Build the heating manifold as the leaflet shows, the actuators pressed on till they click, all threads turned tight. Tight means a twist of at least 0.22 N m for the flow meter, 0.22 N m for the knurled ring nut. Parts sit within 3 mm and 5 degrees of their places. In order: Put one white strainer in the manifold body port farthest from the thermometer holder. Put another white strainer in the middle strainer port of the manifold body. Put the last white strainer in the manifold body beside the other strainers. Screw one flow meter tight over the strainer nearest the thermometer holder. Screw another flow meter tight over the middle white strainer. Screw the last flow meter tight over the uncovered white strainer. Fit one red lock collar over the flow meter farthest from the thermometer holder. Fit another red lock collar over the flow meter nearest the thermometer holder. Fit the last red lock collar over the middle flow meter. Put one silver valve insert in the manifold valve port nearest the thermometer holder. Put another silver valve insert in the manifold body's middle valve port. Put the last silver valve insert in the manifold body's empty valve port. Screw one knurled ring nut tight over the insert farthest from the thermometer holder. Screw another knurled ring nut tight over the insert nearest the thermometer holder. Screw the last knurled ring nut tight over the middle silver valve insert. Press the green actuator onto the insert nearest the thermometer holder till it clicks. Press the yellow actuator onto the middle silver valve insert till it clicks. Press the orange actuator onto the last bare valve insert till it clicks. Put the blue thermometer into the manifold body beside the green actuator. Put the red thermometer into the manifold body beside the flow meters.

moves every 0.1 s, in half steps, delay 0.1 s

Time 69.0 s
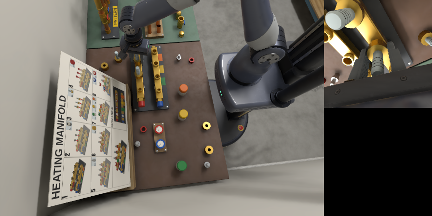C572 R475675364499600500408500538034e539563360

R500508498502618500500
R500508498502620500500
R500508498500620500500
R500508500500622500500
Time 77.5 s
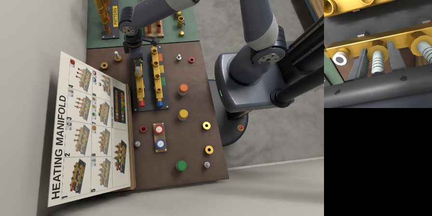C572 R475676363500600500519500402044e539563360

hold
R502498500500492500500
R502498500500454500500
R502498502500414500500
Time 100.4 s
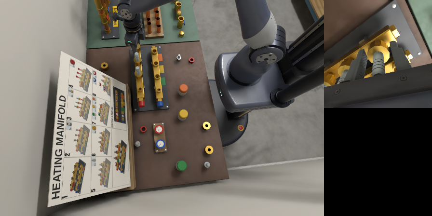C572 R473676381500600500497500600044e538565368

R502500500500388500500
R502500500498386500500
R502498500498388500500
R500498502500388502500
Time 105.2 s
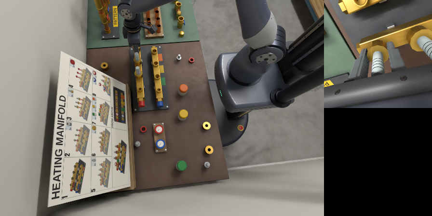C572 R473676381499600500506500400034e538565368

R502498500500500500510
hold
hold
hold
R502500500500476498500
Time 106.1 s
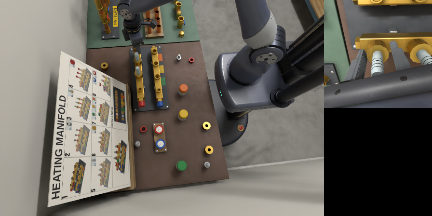C572 R473676381500600499556500417044e538565368

R502498500500388500500
R502500500498388500500
R502500500498390500500
R502498500498390500500
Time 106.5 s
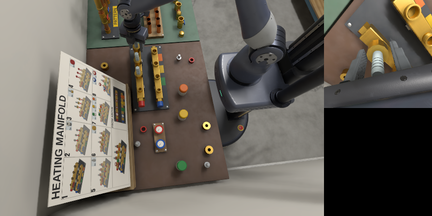C572 R473676381500600500599500486044e538565368

R502498500500388500500
R500498502500388500500
R502498500498390500500
R502500500498388500500
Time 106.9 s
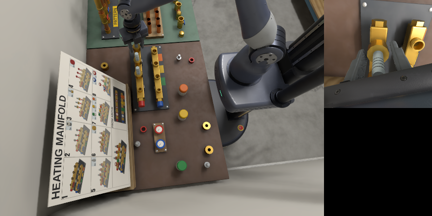C572 R472676381500600500577500563044e538565368

R502500500500388500500
R502498500500386500500
R502498500498386500500
R502498502498388500500
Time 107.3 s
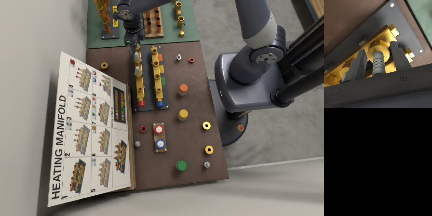C572 R473676381500600500505500600044e538565368

R500500502500390500500
R500498500500388502500
R502498500498388500500
R502498500500388500500
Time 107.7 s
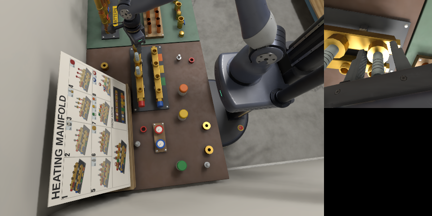C572 R472676381500600500429500571044e538565368

R502500500500390500500
R502500500500390500500
R502498502498388500500
R502498500498396500500
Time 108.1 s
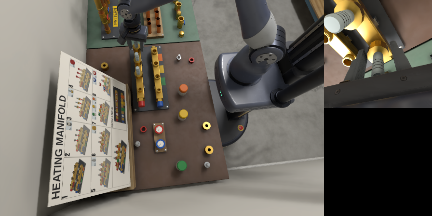C572 R473676381500600500400500496044e538565368

R502498500500416500500
R502500500500444502482
R502498500500474502500
hold
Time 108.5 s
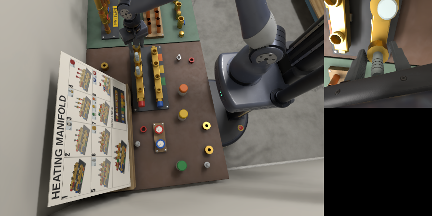C572 R473676381500600500416500445035e538565368

R500498500500500500500
R500498500500526500500
R500498500500570500491
R500498500500600500500
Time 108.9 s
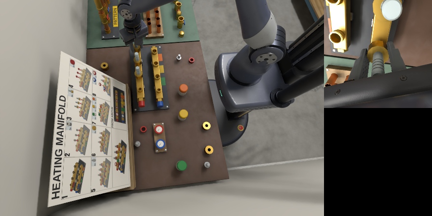C572 R473676381500600500410500457034e538565368

R500498500500610500500
R502498500500612500500
R502498500502612500500
R502498500502612500500
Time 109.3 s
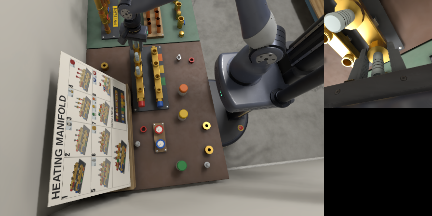C572 R473676381499600500407500536034e538565368

R502498500500610500500
R502498500500610500500
R502498500500612498500
R502498500500612498500
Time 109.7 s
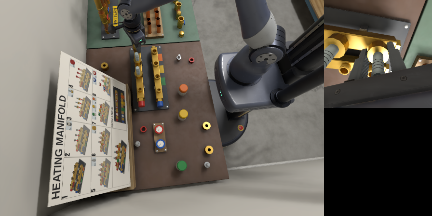C572 R472676381499600500464500593034e538565368

R502498500502610498500
R504498500502610498500
R504498500502610500500
R502498500502614500500
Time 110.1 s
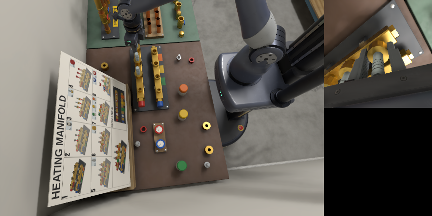C572 R472677381500600500544501590034e538565368

R502498498502612498500
R502498498502612498500
R502498498502610498500
R502498498502612498500
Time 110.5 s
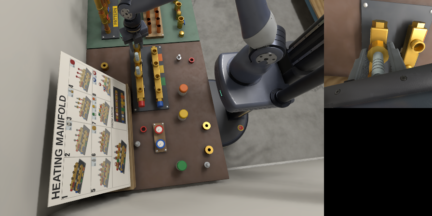C572 R473677381499600499596501528034e538565368

R502498498500610498500
R502498498500610498500
R502498498500612498500
R502498498500610498500
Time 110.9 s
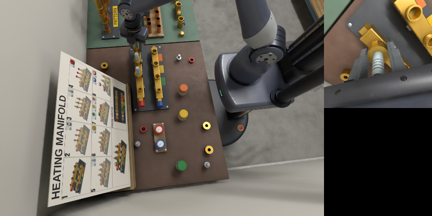C572 R473677381499600500586501449034e538565368

R500498498500614498500
R500498498500602498500
R500498498500584498500
R500498498500558498500
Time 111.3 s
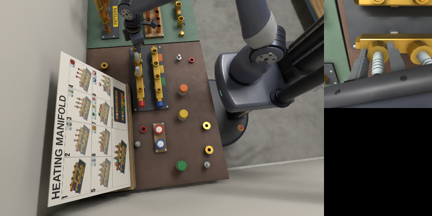C572 R473677381499600500525500403034e538565368

R500498498500526500500
hold
hold
R500498500500498500510
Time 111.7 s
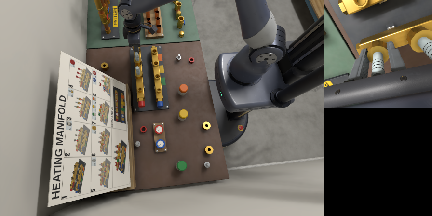C572 R473677381500600500506500400034e538565368

hold
hold
hold
R502498500500492500500
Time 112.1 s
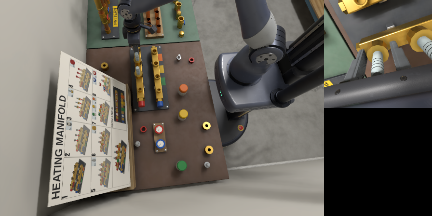C572 R473677381500600500507500400044e538565368

R502498500500454500500
R502498500500414500500
R502500500498394500500
R502500500498390500500
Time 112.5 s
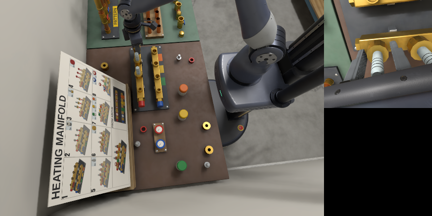C572 R473676381500600500548500412044e538565368

R502498500500388500500
R502498500500390500500
R502498500498388500500
R500500502498388500500
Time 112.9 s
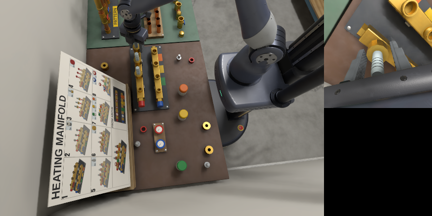C572 R473677381500600500597500476044e538565368

R502500502500388500500
R502498500500386500500
R502498500500388500500
R502498500498390500500
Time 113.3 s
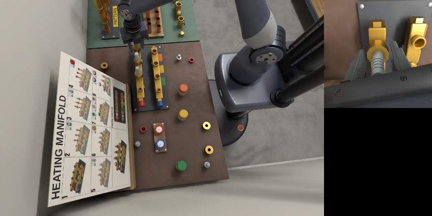C572 R473676381500600500583500556044e537565368

R502500500498388500500
R500498500500390500500
R502498500500390500500
R502498500498388500500
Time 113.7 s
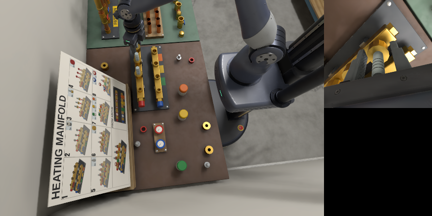C572 R472676381500600500515500599044e537565368

R502500502498390500500
R502500500500388500500
R502498500500388502500
R502498500500390500500
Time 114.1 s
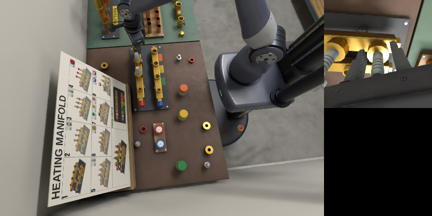C572 R473677381500600500437500578044e538565368

R502498502500386500500
R500500500498390500500
R500498500498388500500
R502498500500390500500
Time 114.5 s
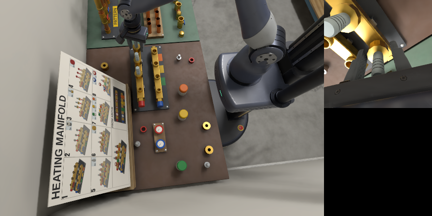C572 R473677381500600500400500506044e537566368

R502498500500406502500
R502500500500426500482
R502500500500460500500
hold
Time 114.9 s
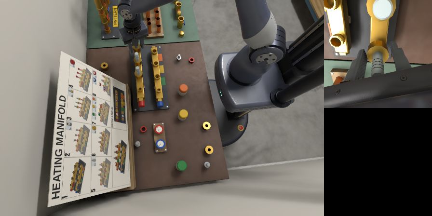C572 R473677381500600500416500446036e537565368

R500498500
R500498500500508500500
R500498500500548500491
R500498500500592500500
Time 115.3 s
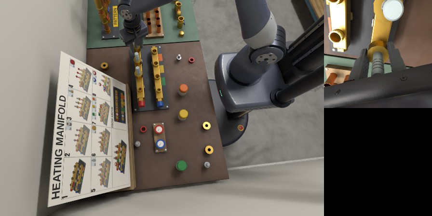C572 R473677381500600500414500449034e537565368

R500498500500616500500
R502498500500620500500
R502498500502618500500
R502498500502620500500
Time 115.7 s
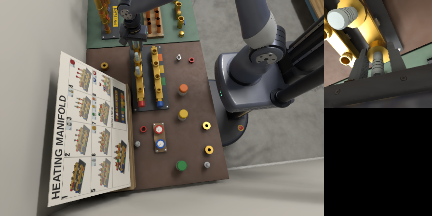C572 R473677381500600499405500530034e538565368

R502498500502620500500
R502498500502618500500
R502498500502618500500
R502498500502620500500
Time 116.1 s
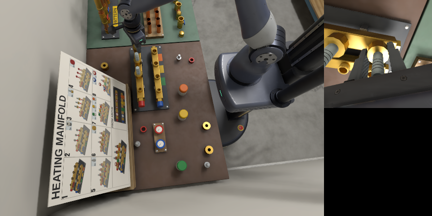C572 R472677381500600499463500593034e537565368

R502498500502616500500
R502498500502618498500
R502498500502618498500
R502498500502618498500
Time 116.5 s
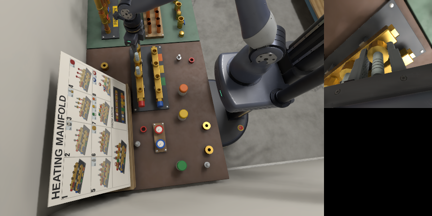C572 R472677381499600499548501588034e538565368

R502498498502620498500
R502498498502616498500
R502498498502618498500
R502498498502616498500
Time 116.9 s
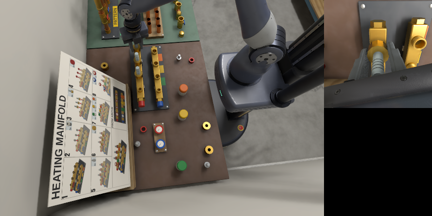C572 R473677381499600499598501519034e538565368

R502498498500608498500
R502498498500594498500
R502498498500574498500
R502498498500554498500
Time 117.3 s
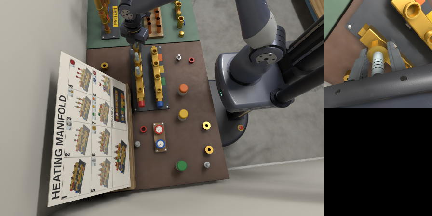C572 R473677381499600500586501449034e538565368

R502498498500532498500
R502498500500516500500
hold
hold
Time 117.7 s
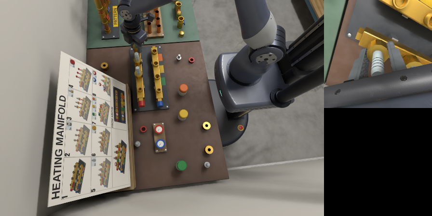C572 R472677381500600500576500435035e537565368

R502498500500504500512
hold
hold
hold
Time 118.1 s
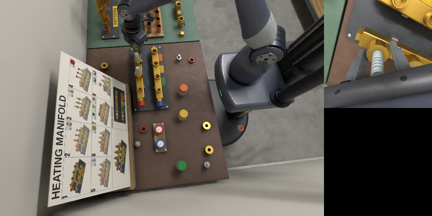C572 R472677381500600500575500434047e537565368

hold
hold
R502482502
R504460502500498500500
R508426502500490500500
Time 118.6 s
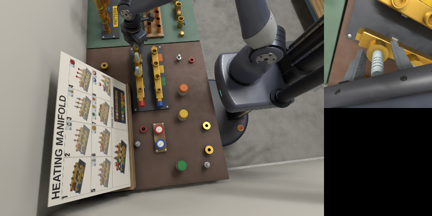C572 R472674381500600500575500433047e539564368

R516402501500478500500
R542406500498462500500
R572426500498448500500
R600468501500436500500
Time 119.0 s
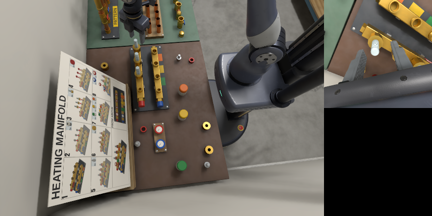C572 R479656381500600499587500451047e553554366

R620502500500426500500
R628522502500418498500
R626528502500414498500
R624534500500412500500
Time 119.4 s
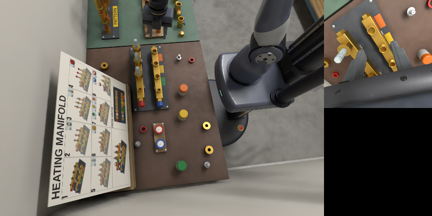C572 R504657381500600500600500505047e571546363

R620538500500412500500
R616546500500416498500
R608556501500420498500
R586578500500426500500
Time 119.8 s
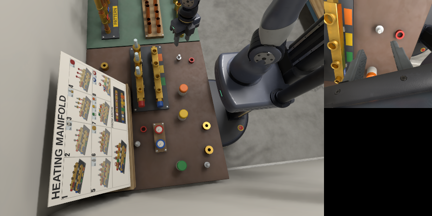C572 R530666382499600500577500563047e581543362

R562600501500434500500
R534600500500452498500
R518588499500468498500
R508564500500484500500
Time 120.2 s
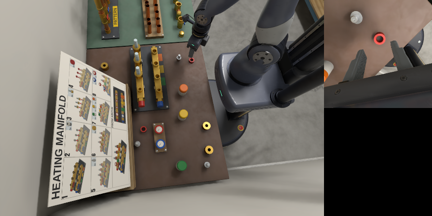C572 R541686382500600500544500590047e564549371

R502540500
R500520500
hold
hold
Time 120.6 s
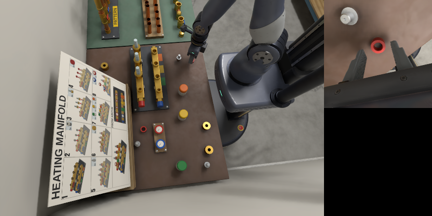C572 R542694382500600500540500592047e558553375

hold
hold
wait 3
R500514500
R502526500
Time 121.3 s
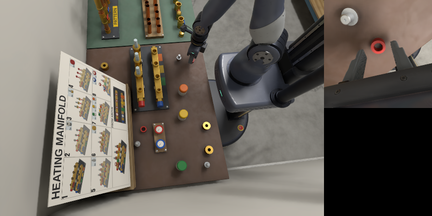C572 R542695382500600500540500592047e556554375

R502526498
R502518500500500500476
R500510500
R502506500
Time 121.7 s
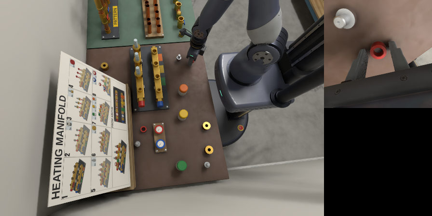C572 R542700382500600500540500592032e552557378

hold
R502502500
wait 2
R500486500
R500464500
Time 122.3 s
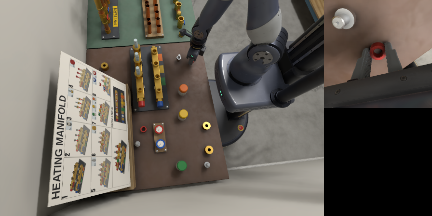C572 R542700382500600500540500592027e553556377

R496432500
R488408501
R468396500
R446402501
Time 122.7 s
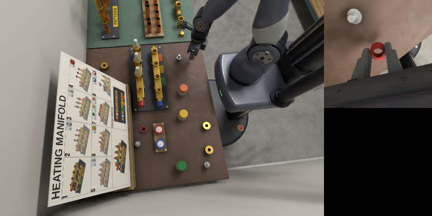C572 R540684382499600500540500592027e571546367

R418416502
R398438501
R384452500
R382460500
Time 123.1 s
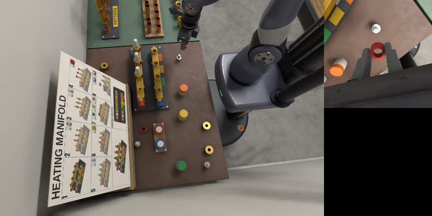C572 R521667381500600500540500592027e572545364

R384466500
R384470500
R382472500
R382476500
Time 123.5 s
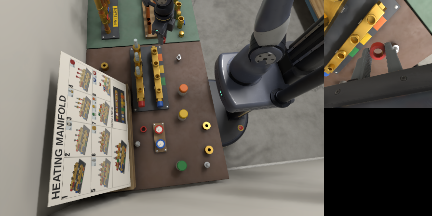C572 R496659381500600500540500592027e559551365

R396484501
R414492500
R444502501
R468508500
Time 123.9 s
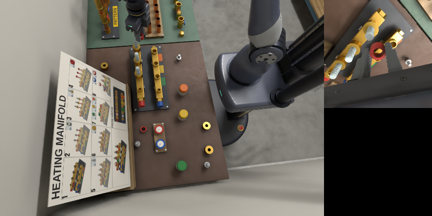C572 R475657381500600500540500592027e547558366

R488506501
hold
hold
hold
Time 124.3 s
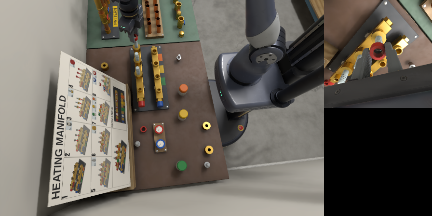C572 R472658381500600500540500592027e545559366

hold
hold
R504498500
hold
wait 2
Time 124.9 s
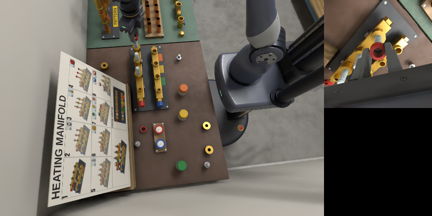C572 R473658381500600500540500592027e545559366

R502506502
R502516502
R500524502
R500528500
R502540500
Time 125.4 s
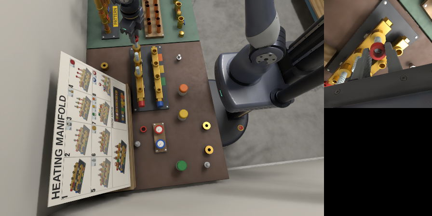C572 R473662381500600500540500592027e543560367

R502550500
R502544500
R502530500
R502514500
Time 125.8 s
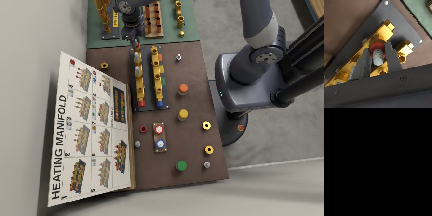C572 R472671381500600500540500592027e540563368

hold
hold
R502504500500500500512
hold
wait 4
